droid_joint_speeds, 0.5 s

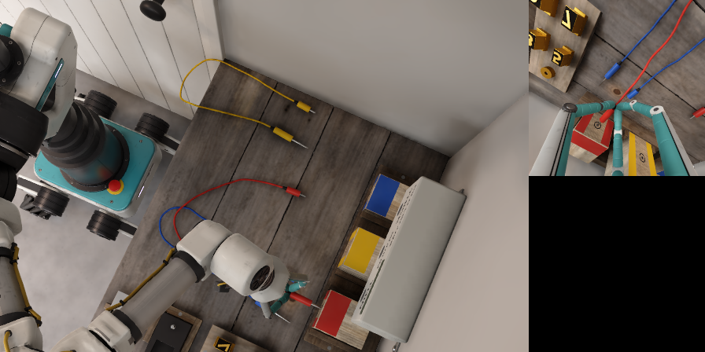R joints 128 42 -122 121 86 -64 -17, 630 -145 83, 29 2 -96, -7 100 0, 2, tips 0 -11 198, 3 3 198, -5 6 198. Torso joints 236. Base. Camera 610 -214 1508, -8 18 -98, 92 40 0

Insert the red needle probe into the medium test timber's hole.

[-0.05, -0.05, 0.03, -0.14, 0.03, 0.02, -0.09, 0.91, 0.000, 0.013, -0.006, -0.015, -0.010, -0.009, 0.016, -0.010, -0.009, 0.000, 0.000, 0.000, 0.000]
